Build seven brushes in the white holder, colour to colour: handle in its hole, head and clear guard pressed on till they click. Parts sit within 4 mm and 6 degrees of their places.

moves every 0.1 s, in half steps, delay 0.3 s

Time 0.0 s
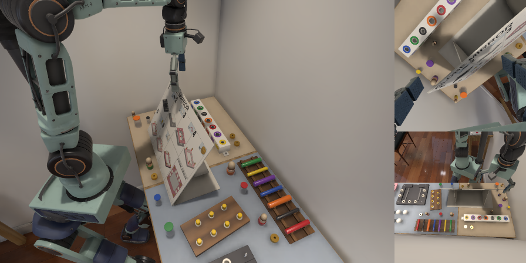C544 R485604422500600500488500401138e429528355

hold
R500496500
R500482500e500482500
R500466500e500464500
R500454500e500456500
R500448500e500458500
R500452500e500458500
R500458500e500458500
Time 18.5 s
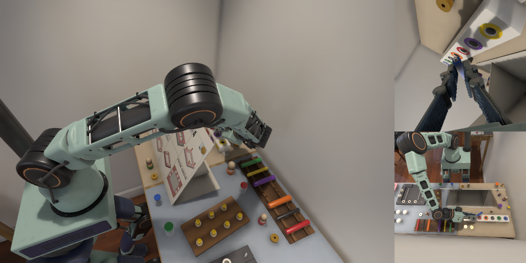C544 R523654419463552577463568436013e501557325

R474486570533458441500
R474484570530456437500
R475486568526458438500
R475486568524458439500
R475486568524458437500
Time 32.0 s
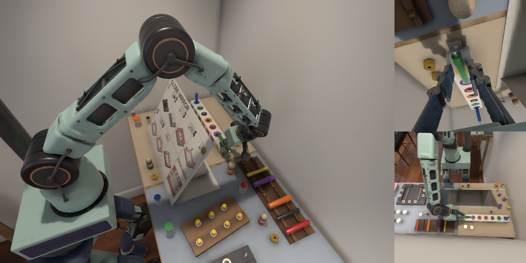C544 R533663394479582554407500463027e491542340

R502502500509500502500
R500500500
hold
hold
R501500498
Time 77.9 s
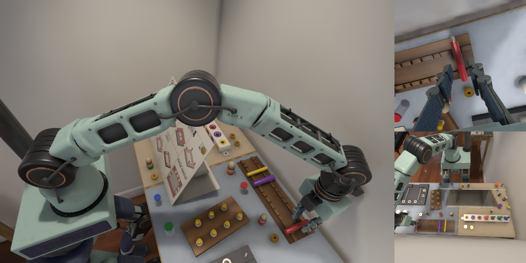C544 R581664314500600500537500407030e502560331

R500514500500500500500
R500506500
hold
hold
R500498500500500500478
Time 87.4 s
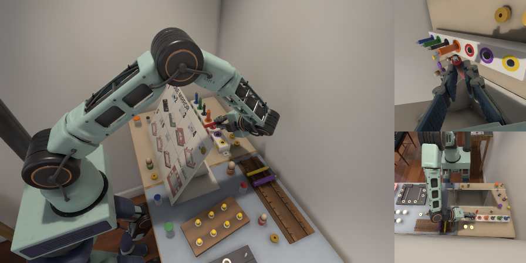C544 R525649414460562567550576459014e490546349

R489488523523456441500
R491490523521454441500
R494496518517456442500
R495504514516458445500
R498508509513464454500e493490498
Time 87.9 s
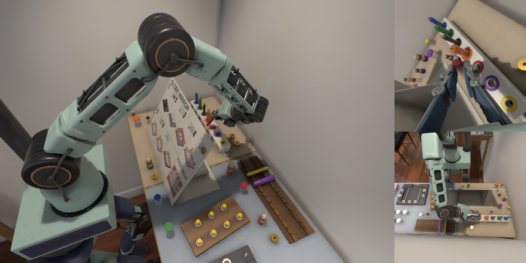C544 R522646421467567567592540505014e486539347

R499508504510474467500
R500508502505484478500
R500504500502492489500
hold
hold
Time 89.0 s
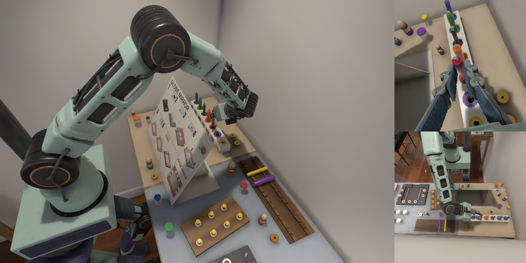C544 R522649423475571566593500536014e485538346

R500512500
R500512500
R500510500
R500510500
R500512500
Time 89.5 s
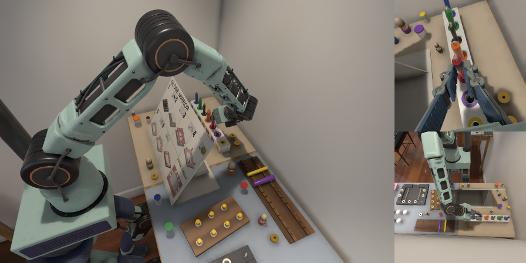C544 R522652424475571566593500536014e487539346

R500512500
R500510500
R500510500
R500512500
R500512500
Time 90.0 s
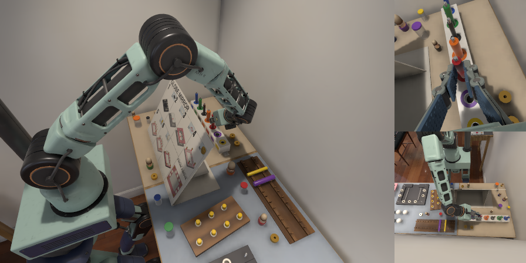C544 R522655424475571566593500536014e488541346

R500512500
R500510500
R500508500
hold
hold
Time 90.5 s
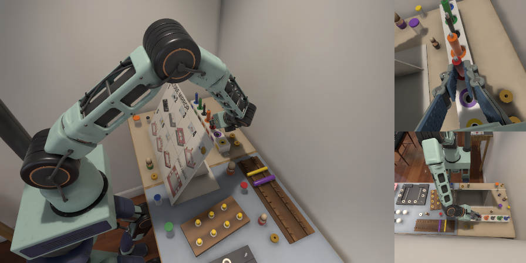C544 R522658424475571566593500536014e490543346

R500500500500500500512
hold
hold
hold
hold
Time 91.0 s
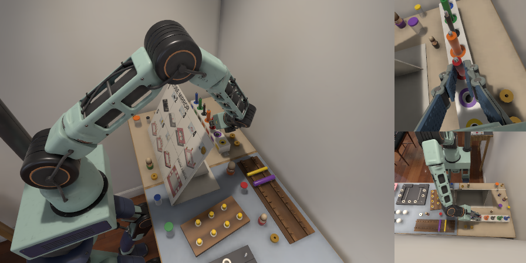C544 R522659424475571566593500536026e490543346

R501494498
R502486491
R507474480
R513460468499502502500
R524458453494512510500
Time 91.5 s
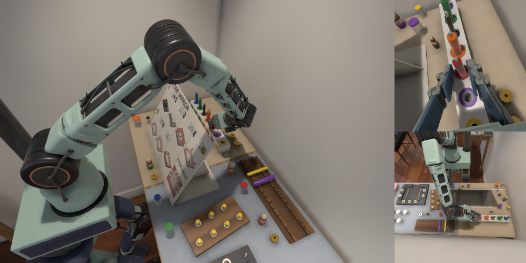C544 R522657423475571566593500536026e489543345

R533466439488522517505
R542480428479534526500
R549496422473544533500e494498508
R554506417467550535500e500506516
R557508414463552534500e504510517
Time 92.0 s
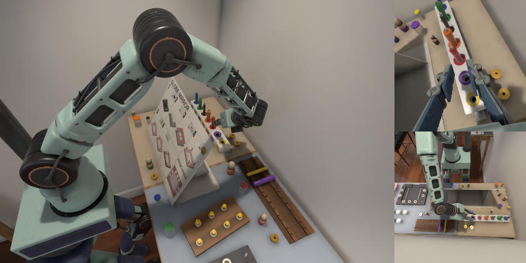C544 R530648408477574563597514519031e486536341

R557508414461552528500e505512519
R557510412460550522500e506514523
R557510412457550517500
R557510414457552510500
R557510414457552502500
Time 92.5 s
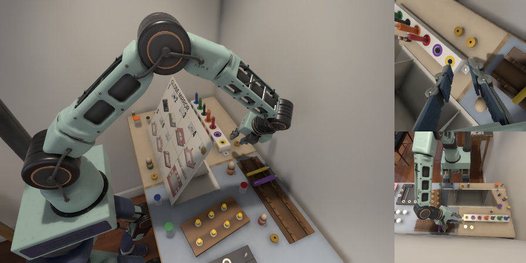C544 R547650382482589542583537458031e486539346

R556510415458552498500
R548514427462550495500
R540522443467544491500
R526526461473534492500
R514524480482524494500
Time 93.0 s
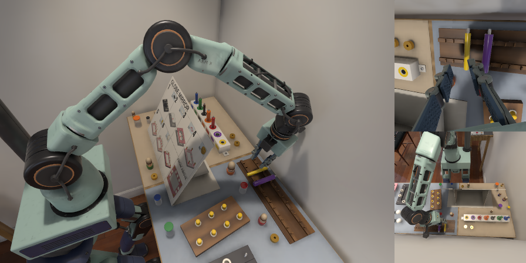C544 R562653360495599512550513414031e487544354

R506516492490514494500
hold
hold
hold
hold
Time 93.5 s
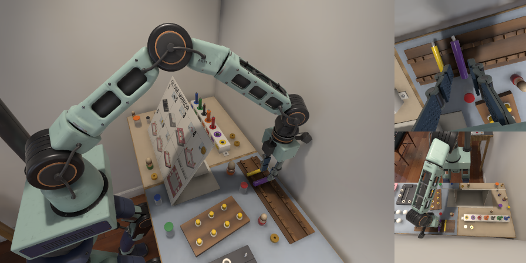C544 R565658356500600501536501407031e487547360

hold
R498510500498500500500
R496520501
R497534503
R499544502500498502500e513526509
R500544500
R500536500
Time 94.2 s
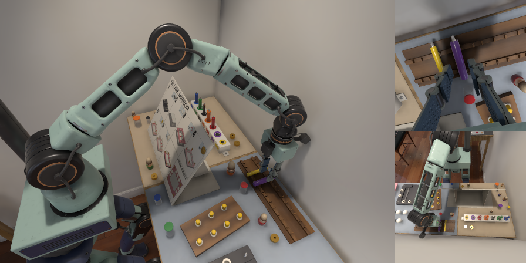C544 R565661357500600500536500407031e487549361

R498520500
R500510500
hold
hold
R500500500500500500478
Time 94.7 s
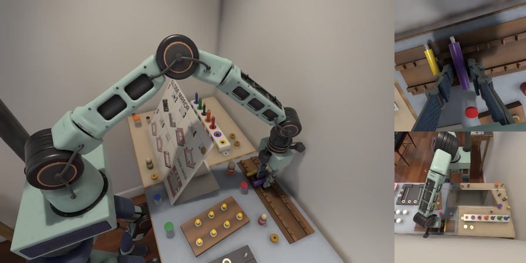C544 R564670357499600500537500407031e490554362

hold
hold
hold
hold
hold
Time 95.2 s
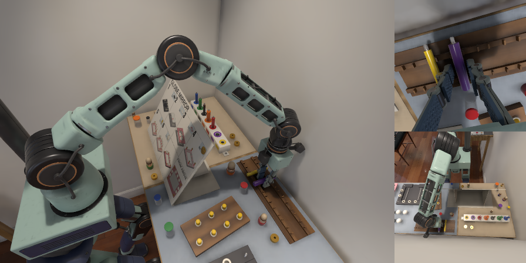C544 R564670357499600500537500407017e490554362

hold
hold
R500488500
R498476500500502500500
R492462508500510500500
R484458520500520500500
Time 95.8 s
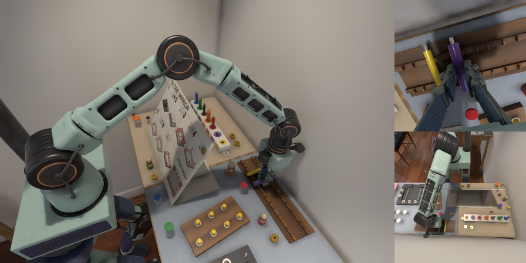C544 R564669357499600500537500407016e490553362

R471464542498538500500
R458476557498556500500
R447488572500570500500
R443496578500576500500e443492563
R441500580500580500500e440498566
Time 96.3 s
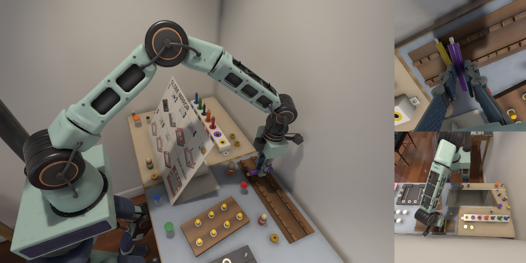C544 R558660365500600500509500400016e481547368

R442500582500580500500
R442498582500580500500
R441500580500580500500
R445504571500574500500
R454508558500564502500
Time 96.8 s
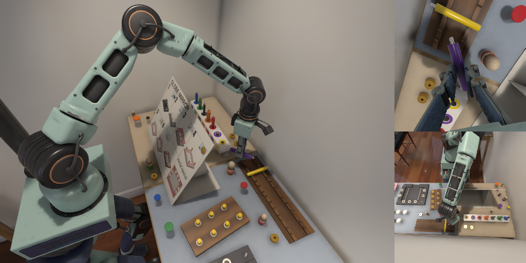C544 R542659387501600500439500421016e465545384

R471510540500548502500
R485508522500530500500e482514519
R494504510502514500500
hold
hold
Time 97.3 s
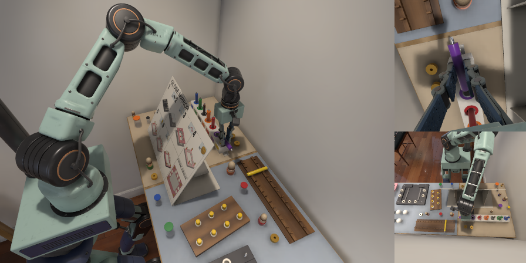C544 R531661400500600499407500462016e454548393

R500500500500500500500
R500500500
R500502498
R500506498
R498510500
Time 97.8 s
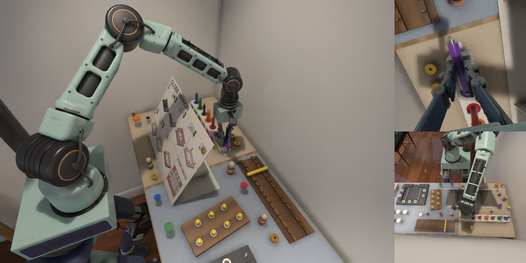C544 R531661401500600500407500464016e454548393

R498510500
R500506500500500500513
R500502500
hold
hold
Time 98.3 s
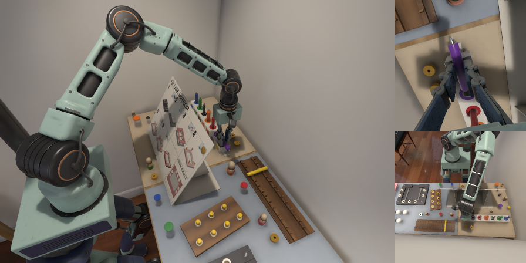C544 R530663401500600500407500464016e454549393

hold
hold
R502500500504500501500
R503498495511500503500
R502496491520500507500
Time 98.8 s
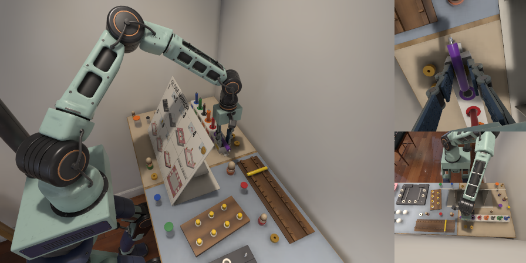C544 R530663401500600500407500464029e454549393

R503494487529500511500
R505494486534500512500
R505496488534500512500
R505498486532500513500
R507498486532500513500e554506452
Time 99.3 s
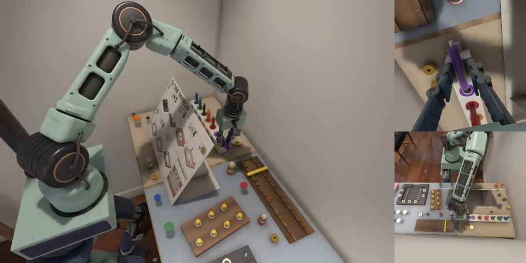C544 R531662398492598521407500464029e464544383

R505500486534500512500e554512452
R505502488534500512500e556518450
R503502489531500511500e552524452
R502504491529500511500e547528458
R501504496525500510500
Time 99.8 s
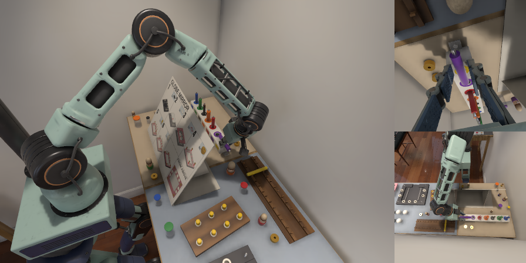C544 R533662395481585549407500464029e479546370

R503504495520500506500
R501502496513500503500
hold
hold
hold
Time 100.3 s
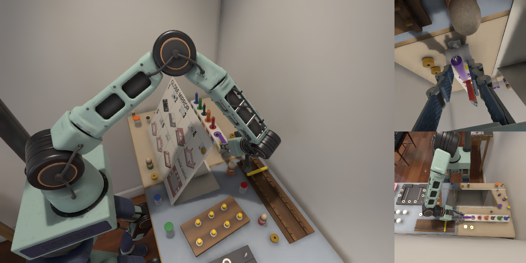C544 R533663393475571566407500464029e489552361

R500500500498500500480
hold
R500500500500500500500
hold
hold
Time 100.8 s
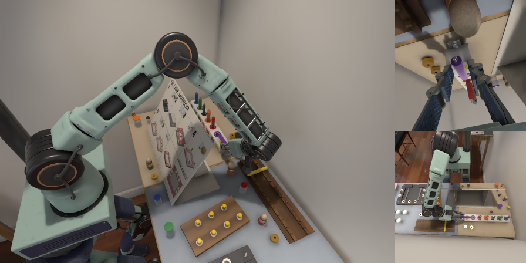C544 R533663393475571565407500464023e489552361

hold
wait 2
R500492502500498498500
R499484502501494494500
R497478505501482485500
R496476509500468475500
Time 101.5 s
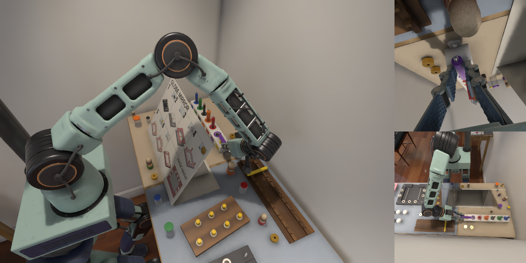C544 R533663393475571566407500464016e489551361

R495480514500454465500
R494482518502446458500
R494484518504440458500e479482515
R494486518506438457500e481486515
R494488518509436459500e483486508
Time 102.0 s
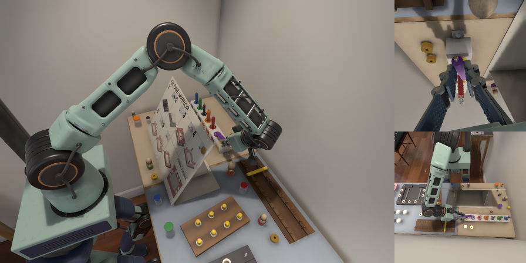C544 R532657396474576559423520439016e484546363

R492486518511436460500e484484504
R494486516511436460500
R492486518515434461500
R494484518518434463500
R494486518520436462500
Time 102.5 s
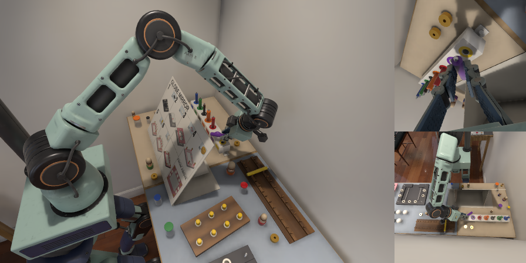C544 R530653401473583549484547413016e479541365

R494486518524436461500
R494486516526438461500e497488486
R494486516526440463500
R494486518527440460500
R496488515529440460500
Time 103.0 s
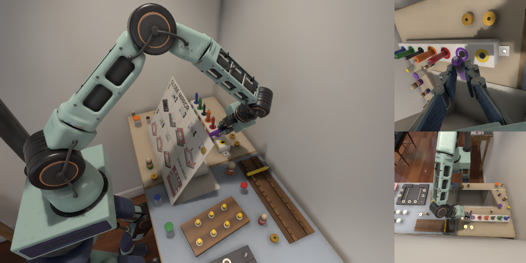C544 R528649405473583549553555436016e478537361

R494488516531442460500
R496492515531444458500
R497496511530446456500
R498504507529452460500e513504478
R499508504528458464500
